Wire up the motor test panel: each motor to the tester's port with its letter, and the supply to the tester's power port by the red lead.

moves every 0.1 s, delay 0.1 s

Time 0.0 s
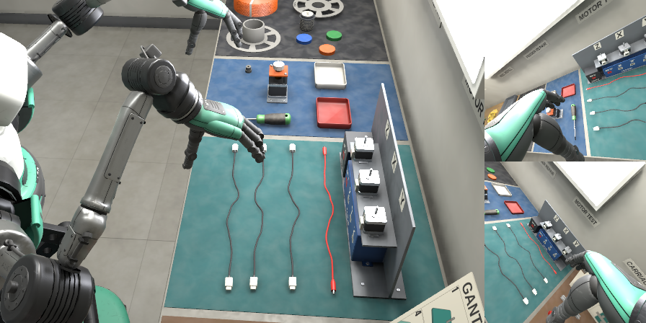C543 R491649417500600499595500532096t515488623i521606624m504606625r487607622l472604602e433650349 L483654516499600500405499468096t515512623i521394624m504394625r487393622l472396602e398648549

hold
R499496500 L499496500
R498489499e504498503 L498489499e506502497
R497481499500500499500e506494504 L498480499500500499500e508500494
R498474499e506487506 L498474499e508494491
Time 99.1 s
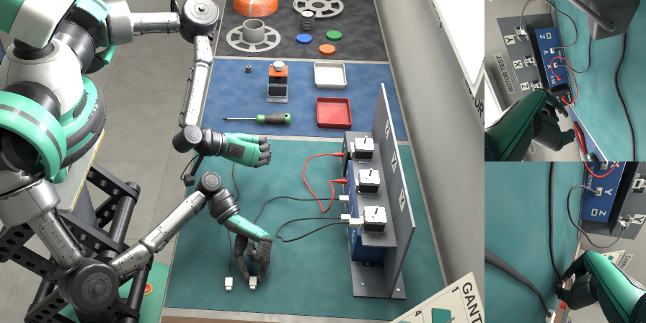C543 R505739418498559419600500498004t516533624i516558625m507545562r490543556l478542551e425711394 L508723501540553575412499548014t515473624i515433625m507456574r490460566l479461560e471657553

L486504520497481500500
L485507521497480501500
L485506522498480500500
L484509523498481500500e500500500
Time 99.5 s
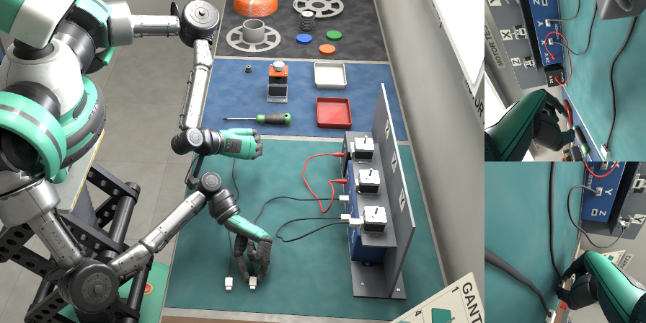C543 R505739418498559419600500498004t516533624i516558625m507545562r490543556l478542551e425711394 L502725508521556580403500525014t515473624i515433625m507456574r490460566l479461560e471660553

L484511524498482500500e503487497
L485512523498487500500e501488500
L486514520499492500500e498498506
L490514514
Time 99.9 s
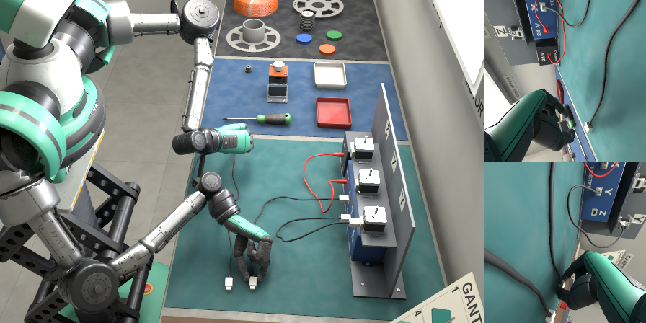C543 R505739418498559419600500498004t516533624i516558625m507545562r490543556l478542551e425711394 L494730519503559581400501503014t515473624i515433625m507456574r490460566l479461560e471658554

L494513509500499501500
L498508503
hold
hold
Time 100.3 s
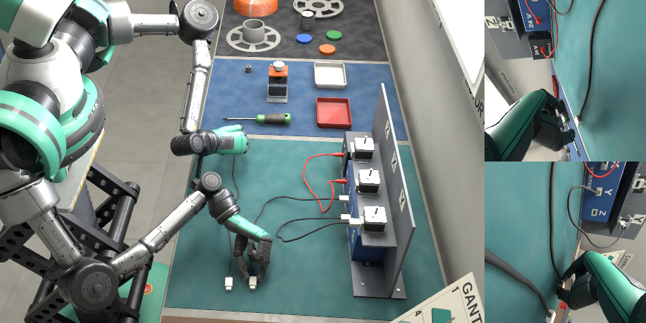C543 R505739418498559419600500498004t516533624i516558625m507545562r490543556l478542551e425711394 L492734521502559581400500502014t515473624i515433625m507456574r490460566l479461560e470660555

hold
R500491501500498500500t501516494
R500482502499496500500
R501475505497492498500
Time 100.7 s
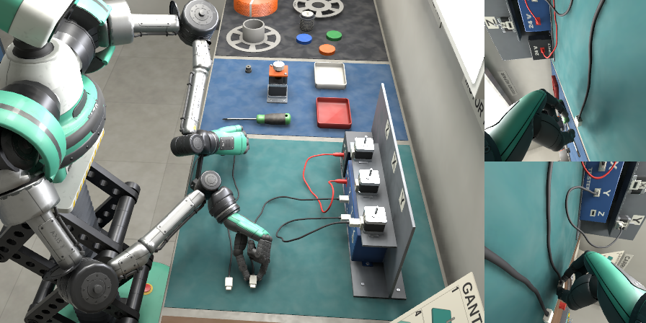C543 R505737418500559419600500500004t515533624i516559625m507545562r490543556l478542551e425711393 L492734521502559581400500502014t515473624i515433625m507456574r490460566l479461560e470660555

R502474508494487496500
R503476510491485494500
R504479511490485493500
R505482513491484493500
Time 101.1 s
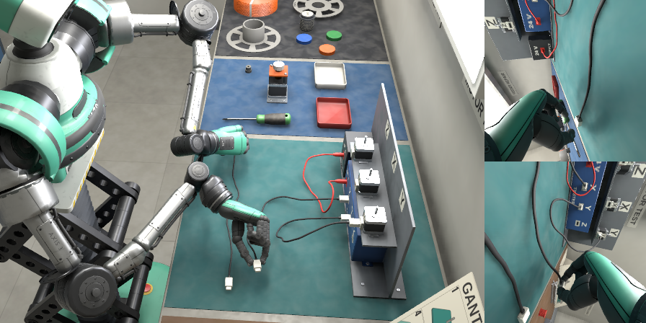C543 R507725422521548415598494521004t515533623i516559625m507545562r490543556l478542551e425708388 L492734521502559581400500502014t515473624i515433625m507456574r490460566l479461560e470660555

R506483514492484492500
R507484514493484492500t503517494i503483494
R507485515494483492500t503515495i503485495
R508487515495482493500
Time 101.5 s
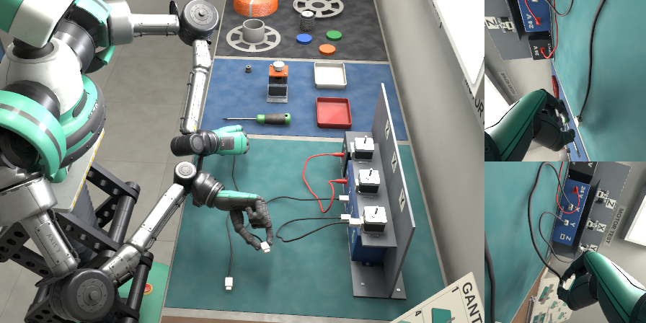C543 R510719427542537417590487541004t515533623i516559625m507545562r490543556l478542551e425706384 L492734521502559581400500502014t515473624i515433625m507456574r490460566l479461560e470660555

R509488515496482493500t502517494i502483493
R511488516497482493500t502516495i502484494
R512490516498482494500t502515495i502485494
R512491515498481495500t502517494i503483494
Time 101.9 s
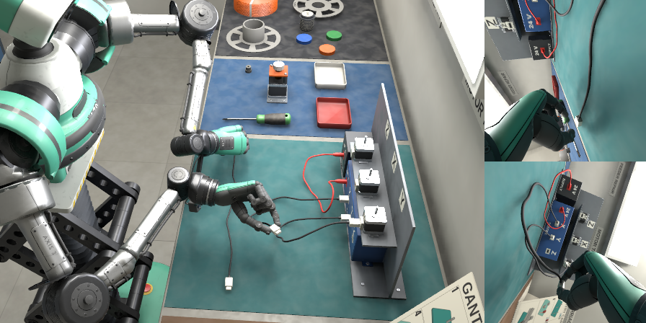C543 R516713435568527432573481565004t515533623i516559625m507545562r490543556l478542551e425701378 L492734521502559581400500502014t515473624i515433625m507456574r490460566l479461560e470660555

R513491515499481496500
R514491516500480497500t503521492i504480492
R515491515500480498500t504525490i505476489
R516493514500480499500t504528488i504473487
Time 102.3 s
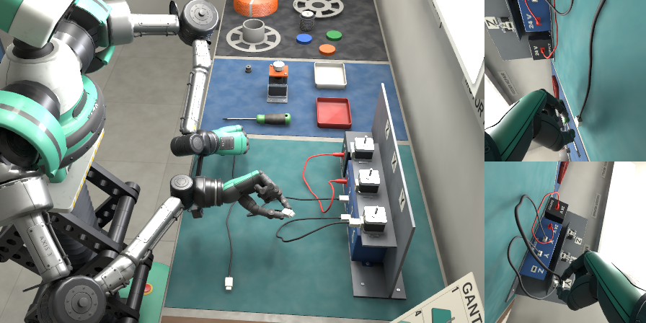C543 R521710442584523450554479581003t515534623i518559626m507545562r490543556l478542551e425697373 L492734521502559581400500502014t515473624i515433625m507456574r490460566l479461560e470660555

R517493514500481501500t505530486i504470484e511477487
R519494514500481503500t506534483i507467482e518470488
R520494513500481505500e521465489
R520495512499482508500e523462492
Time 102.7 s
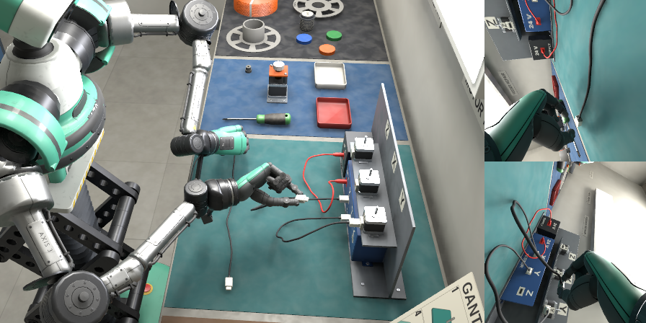C543 R529707449594524474531481593003t515534623i516558625m507545562r490543556l478542551e429688369 L492734521502559581400500502014t515473624i515433625m507456574r490460566l479461560e470660555

R520494511498483510500e525459496
R519494509498485510500e526455499
R518495508498487510500e527447503
R518498509497489511500e531439512
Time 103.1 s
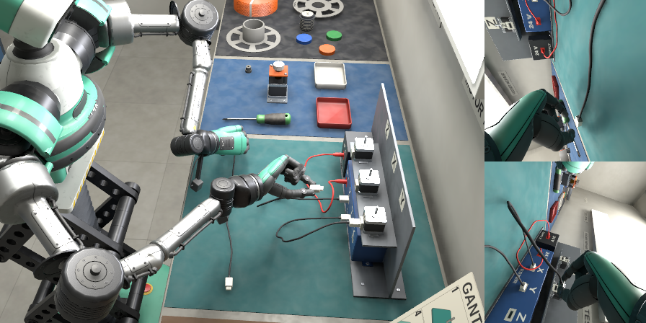C543 R538706455593537497509487599003t515534623i516558625m507545562r490543556l478542551e442666367 L492734521502559581400500502014t515473624i515433625m507456574r490460566l479461560e470660555

R521497508495493512500e533432523
R523497506494496514500e530433532
R523496503494498513500e524442536
R520497501494500511500
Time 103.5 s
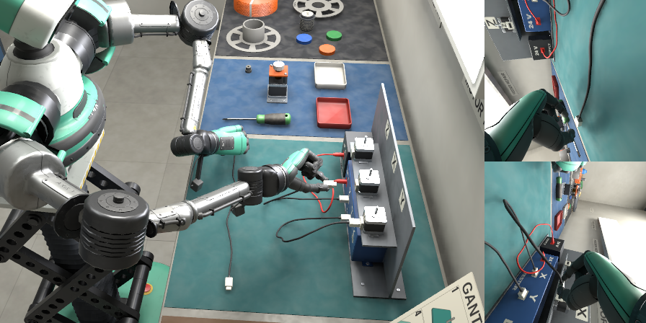C543 R547706457585553500503495600003t515534623i516558625m507545562r490543556l478542551e454641379 L492734521502559581400500502014t515473624i515433625m507456574r490460566l479461560e470660555

R516499500496500508500
R513498500
R507500500t506530486i506469484
Rt504523491i504477489r500500499l500500499
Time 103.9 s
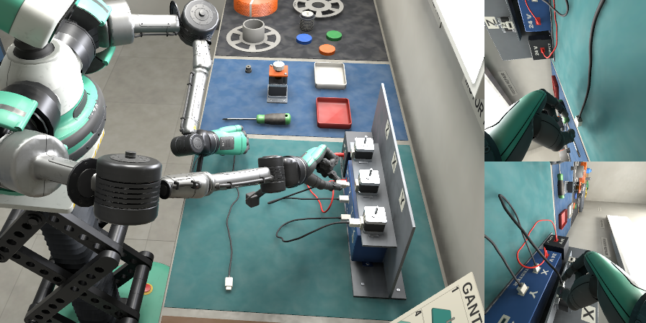C543 R552706457581559498503499600003t515534623i516558625m507545562r490543556l478542551e457636385 L492734521502559581400500502014t515473624i515433625m507456574r490460566l479461560e470660555

Rt504515495i503484494m500500499
Rt503514495i502485494
hold
R500500500m500500501l500500501
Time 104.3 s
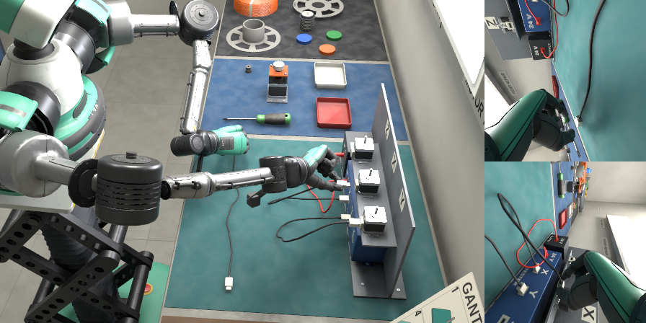C543 R552706457581559498503499600004t516534623i517559626m507545561r490543555l478542550e457636385 L492734521502559581400500502014t515473624i515433625m507456574r490460566l479461560e470660555

hold
R502499500502500500500
R504498499506501500500
R506498497506501500500
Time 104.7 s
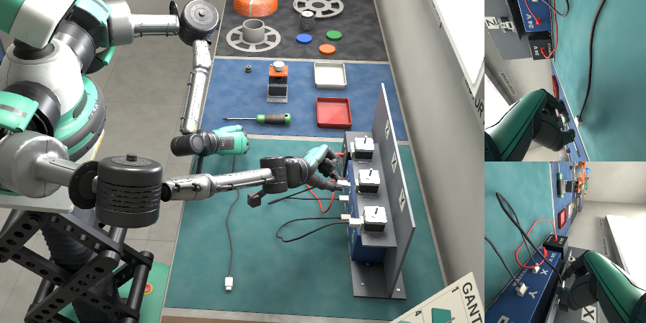C543 R553706457581559499503497600004t516534623i517559625m507545562r490543555l477542551e457637385 L492734521502559581400500502014t515473624i515433625m507456574r490460566l479461560e470660555

R506499497
R505499498501500499500
R503500500
R503500500
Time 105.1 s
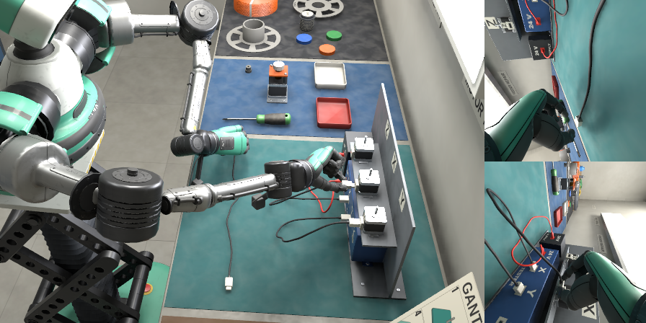C543 R555706457581558502504492600004t516534623i517559625m507545562r490543555l477542551e457642383 L492734521502559581400500502014t515473624i515433625m507456574r490460566l479461560e470660555

R503499500
R503499499499500500500
R505500499498500500500t502518494i503481492r500500501l501500500
R506499499498500500500t502522492i503477490
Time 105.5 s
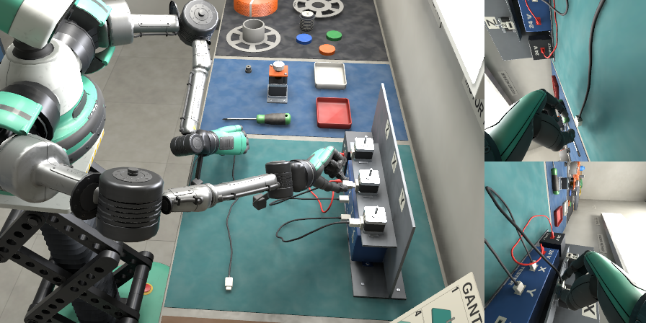C543 R556705457581558501504493600004t517534623i517559625m507545562r490543555l477542551e457642383 L492734521502559581400500502014t515473624i515433625m507456574r490460566l479461560e470660555

Rt502525490i503474488
R504500498499500500500t502528487i503471485
Rt502531485i503467482
Rt503533484i506466481
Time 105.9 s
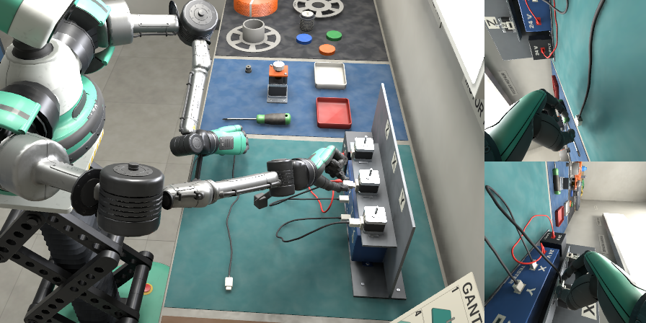C543 R556705457581559501503495600003t518534623i516559625m507545562r490543556l478542551e458641385 L492734521502559581400500502014t515473624i515433625m507456574r490460566l479461560e470660555

R504500498t503532484
R503500499501499499500t502526489i505473487
R501501498502497499500t501519493i504479492
R500501497502496498500t500515495i503483494
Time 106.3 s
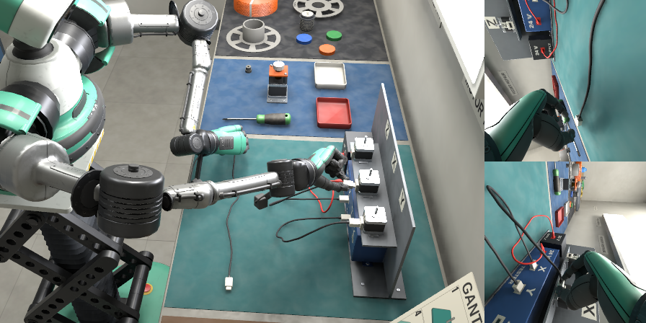C543 R556705456581558503501494600003t518534623i519559626m507545563r490543556l478542551e457643383 L492734521502559581400500502014t515473624i515433625m507456574r490460566l479461560e470660555

R500501498501498497500t499512496i499485494
R500501500500499494500t500510497i496487495 L500500501
R500502500499500488500t502508498i499489496
R500503500499500484500t502508498i501491497
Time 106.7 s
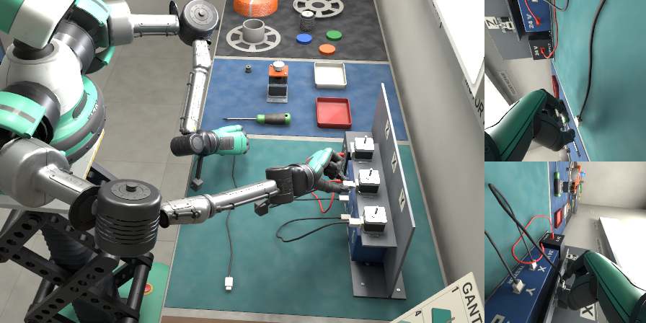C543 R555706456586551505498493600004t516533624i516559625m507545562r490543556l478542551e455650380 L492734521502559581400500502014t515473624i515433625m507456574r490460566l479461560e470660555

R500503499499500482500t501508498i501492498
R500502499499500482500t500507498i501493498e487544492
R501502499499500481500i501493498
R501502501499500482500t499506499 L500500500
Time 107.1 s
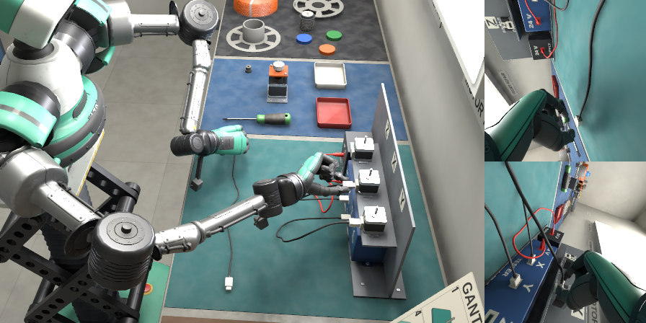C543 R555706457595531505497495600005t517533624i516559626m507545562r490543556l478542551e452662377 L492734521502559581400500502014t515473624i515433625m507456574r490460566l479461560e470660555

R500502501499499484500
R501501501499499486500t499505499i501493498m500499501
R501503497499501490500t499506498i501494498l500499501
R501502496r500500501
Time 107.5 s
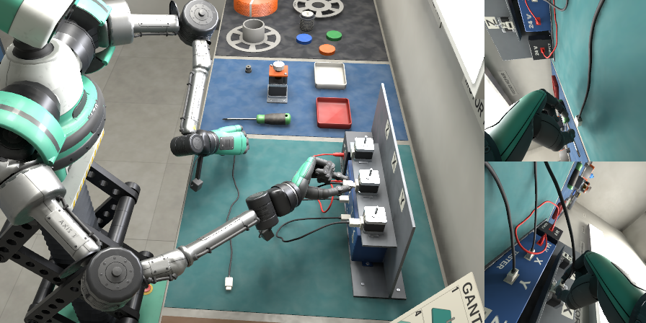C543 R555706457599511506495496600005t517532624i516559626m507545563r490543556l478542551e444685379 L492734521502559581400500502014t515473624i515433625m507456574r490460566l479461560e470660555

hold
Rl501500500
hold
hold
hold
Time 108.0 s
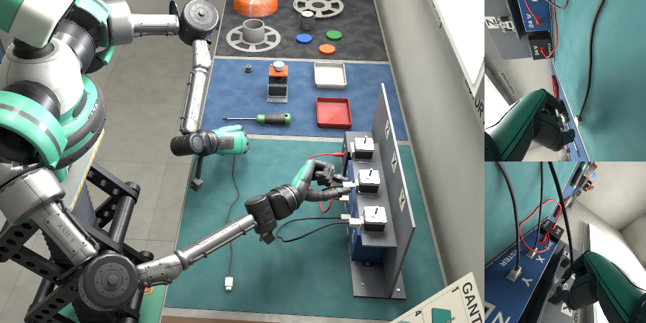C543 R555706456600509504496497600005t516533624i516559625m507544563r490543557l478541552e440692382 L492734521502559581400500502014t515473624i515433625m507456574r490460566l479461560e470660555

R500498503t501515495i503484494m499500502r500499501l500499501
R499495514499500500500t502528488i505471486
R500496512497502501500t503533484i507467482m500500501
R502502495495505502500t503531486i505469484m500500499r499501499l500501499e524445488
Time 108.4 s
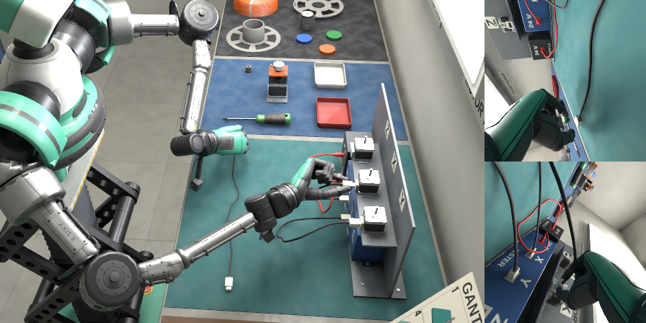C543 R555705460600508504496498600003t516534623i517558625m506544565r490542558l478540553e446681379 L492734521502559581400500502014t515473624i515433625m507456574r490460566l479461560e470660555

R504505487495505502500t504534483i506466481e513464493
R504502490497502501500t506537480i508463477m500501498r500501498e506483498
R505500497498500501500e503495502
R505500498i508462477e502498502
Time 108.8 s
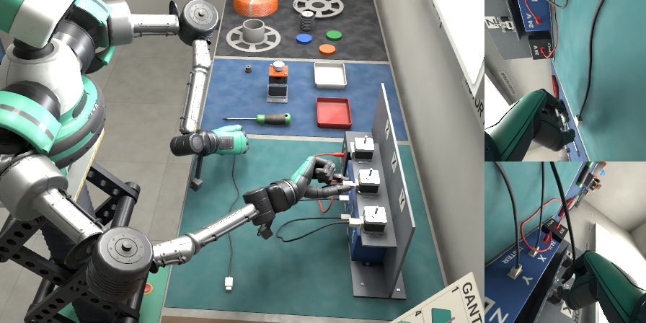C543 R556706457599510499500503600002t515534623i516558625m506545564r490543557l478542552e450672377 L492734521502559581400500502014t515473624i515433625m507456574r490460566l479461560e470660555

R505500498
hold
hold
hold
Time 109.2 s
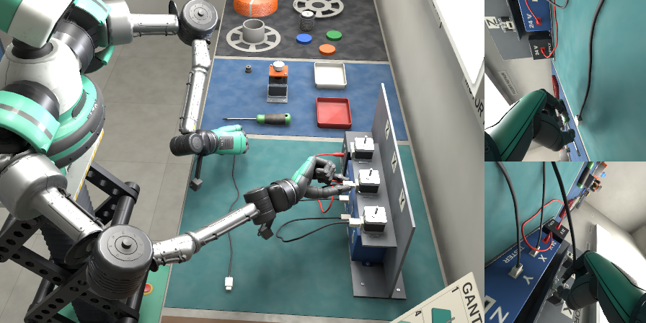C543 R556706457599511499500504600002t515535623i516559625m506545563r490543556l478542551e450671378 L492734521502559581400500502014t515473624i515433625m507456574r490460566l479461560e470660555

R505499498503499499500
R504499498506497498500e490527502
R504501497506497499500e488530503
R506501496
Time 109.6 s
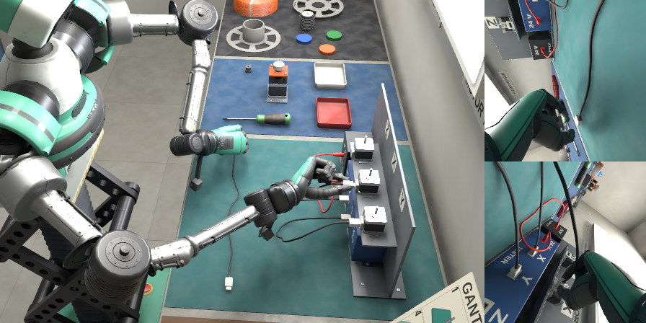C543 R556706457600510503497499600002t516535623i516559625m506545563r490543556l478542551e447679378 L492734521502559581400500502014t515473624i515433625m507456574r490460566l479461560e470660555

R508501496
R509500496
R510501496t505535482
hold
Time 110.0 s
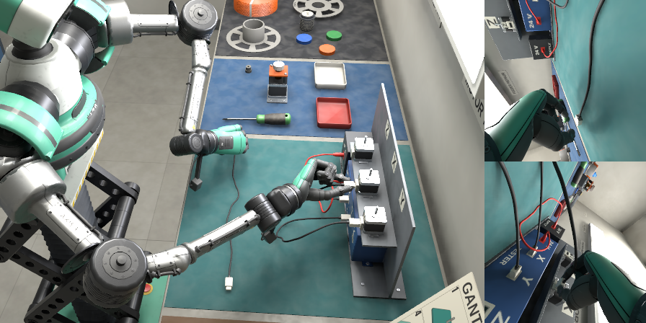C543 R557706456599510504496498600002t516536623i516559625m506545563r490543556l478542551e447680378 L492734521502559581400500502014t515473624i515433625m507456574r490460566l479461560e470660555

hold
hold
hold
R504500497
R502500498500500500500
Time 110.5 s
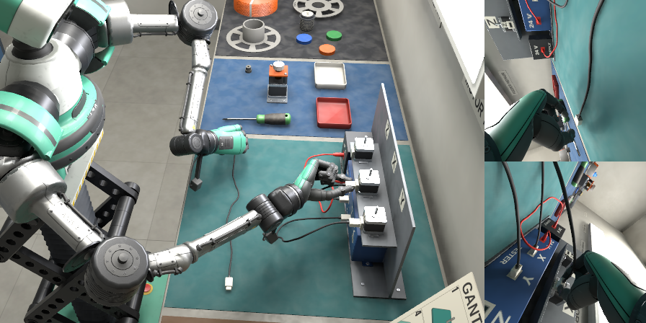C543 R557706456599509504496498600002t516536623i516560625m506545563r490543556l478542551e447680379 L492734521502559581400500502014t515473624i515433625m507456574r490460566l479461560e470660555

R501500499
R499499500t505534482i509460475
hold
hold
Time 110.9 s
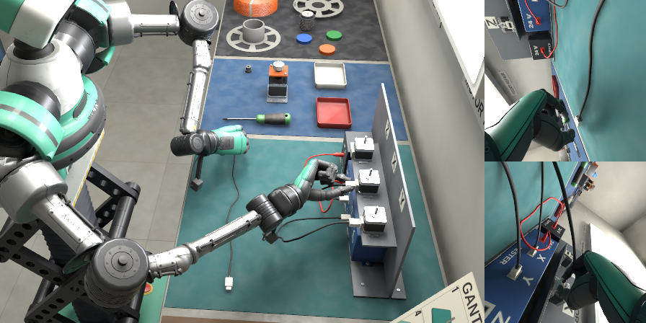C543 R557706456599510504496498600002t516536623i516560625m506545563r490543556l478542551e446681378 L492734521502559581400500502014t515473624i515433625m507456574r490460566l479461560e470660555

hold
R499500499t503527488i506468484
R498500500t501510497i502488496
Rt500499500i500501500
R497500499
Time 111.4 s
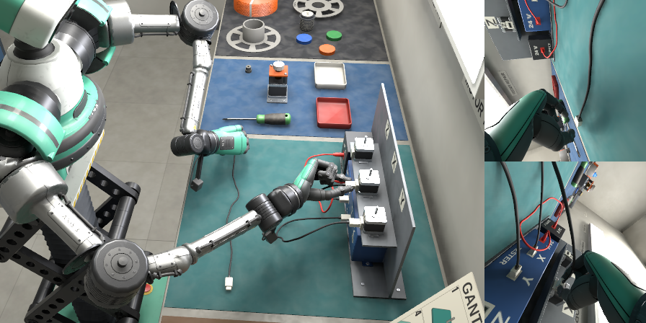C543 R557706456599509504496498600003t516535623i516560625m506545563r490543556l478542551e446681378 L492734521502559581400500502014t515473624i515433625m507456574r490460566l479461560e470660555

Rt500499500i499501500
R496499500t500498499i499501499
R493497501t500494500i500504499m500500502r500499501l500499501e496500496
R487494501t500494501i500505499m500501504r500500503l501499504e495495491
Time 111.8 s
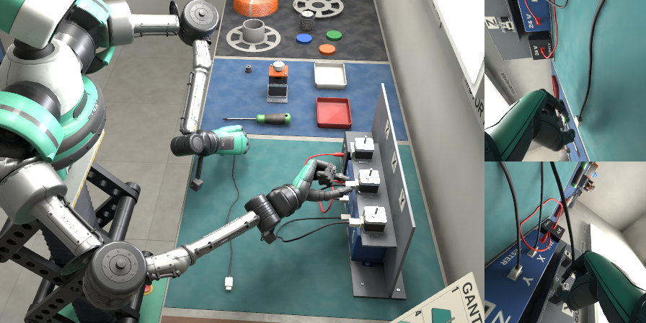C543 R556706456599510504496498600006t515533623i515563626m506545563r490543556l478542551e446681378 L492734521502559581400500502014t515473624i515433625m507456574r490460566l479461560e470660555

R478491500501502500500i500504500m500499505r500499504l500499503e497479483
R469490497501505501500m500498507r500497505l501498503e496468478
R465492493502510503500t500499501i500500501m500498506r500497504l501498503e494469479
R466495492504514505500i500499500m500500505r500498504l501499503
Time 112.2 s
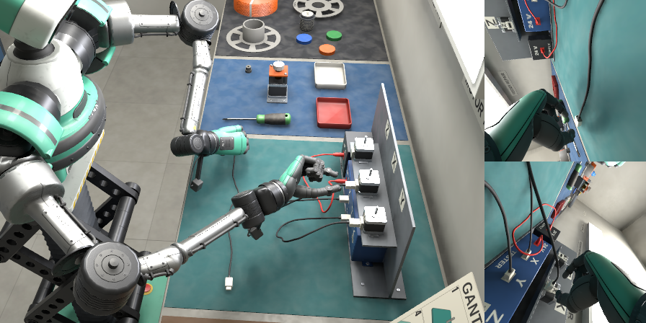C543 R548703456600510501499497600014t515527624i515568625m507544569r490541560l478540555e444674372 L492734521502559581400500502014t515473624i515433625m507456574r490460566l479461560e470660555

R469500491504517506500m500500502r500500502
R472501490504518506500m500500502r500500502l500500502
R474504489504519506500r500500502
R475505490505519505500r500500502
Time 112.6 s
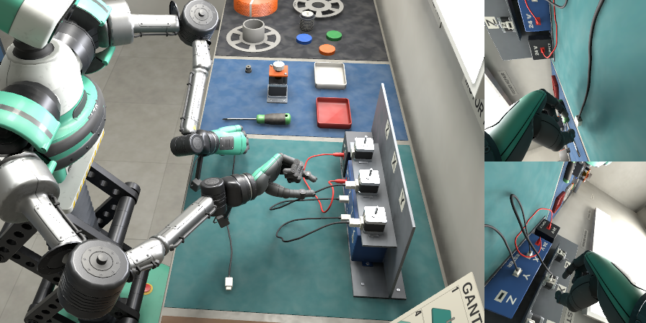C543 R533703450596519477525492597014t515526625i515567625m507543574r490540565l479538558e441668367 L492734521502559581400500502014t515473624i515433625m507456574r490460566l479461560e470660555

R477505490505519505500l500501501
R479505490505518505500
R480506489505518505500
R481506489505519505500
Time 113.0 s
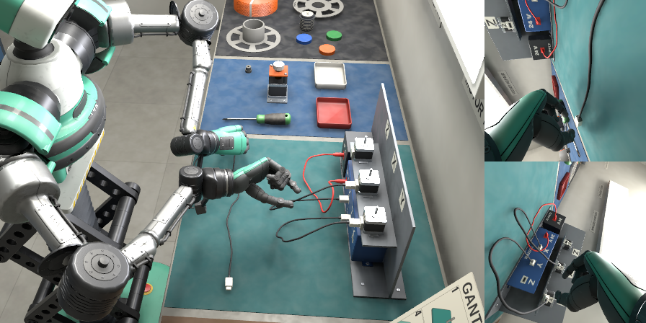C543 R523706445585528455549489586014t515526625i515567625m507543574r490540566l478539560e442671368 L492734521502559581400500502014t515473624i515433625m507456574r490460566l479461560e470660555

R482507489504519505500
R482508489504519505500
R483509488505519505500e500520510
R483509487505518505500e495526510
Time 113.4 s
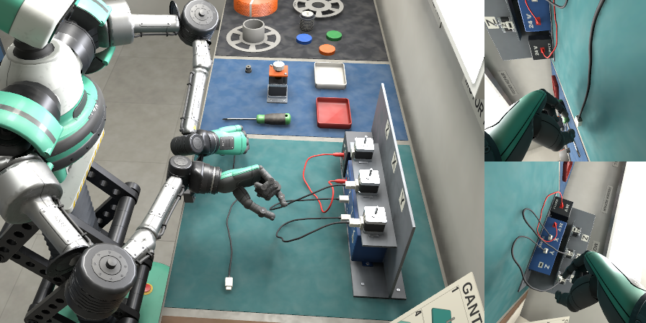C543 R515709439568537437571488569014t515526625i515567625m507543574r490540566l478539560e443677372 L492734521502559581400500502014t515473624i515433625m507456574r490460566l479461560e470660555

R483510487504518505500e493528511
R484510487504518505500e493526512
R484511486504519505500e493523512
R484512485504519505500e493521511
